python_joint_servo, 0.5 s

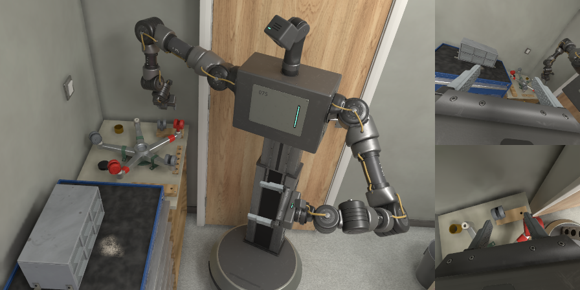R joints 18 110 -101 121 -42 -23 76, -86 -638 220, -52 -21 -83, -37 93 0, 67. L joints 45 38 -29 109 -53 21 -104, 517 87 482, 7 -100 -7, -97 -8 23, 110. Torso joints 927. Base. Camera 1289 293 1360, -70 -32 -64, -45 89 4
right.servo_j([0.313, 1.919, -1.762, 2.112, -0.726, -0.401, 1.332])
right.gripper.move(0.067)
left.servo_j([0.792, 0.656, -0.510, 1.900, -0.920, 0.375, -1.807])
left.gripper.move(0.110)
torso.move(0.927)
base.move(0.000, 0.000, 0.000)

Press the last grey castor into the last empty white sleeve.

right.servo_j([0.275, 1.680, -2.007, 1.739, -0.343, -0.343, 1.116])
